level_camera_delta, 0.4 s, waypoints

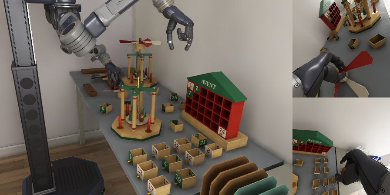R 123 126 824, 0 100 0, 100 0 -8, 22, tips 15 21 124, 15 73 126, 7 43 74, -10 40 66, -21 39 59. L -191 469 1409, 3 100 -2, -89 3 45, 7, tips 15 -35 124, 24 -57 125, 6 -58 125, -10 -42 56, -22 -42 51. Base. Camera 568, 1 37 93, 100 -4 0

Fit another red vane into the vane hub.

R500500500500500500501t500500500i501500499m500500500r500500500l500500500 L541523505501488501493t501486495i498507498m500507497r500500500l500500500 B500500500
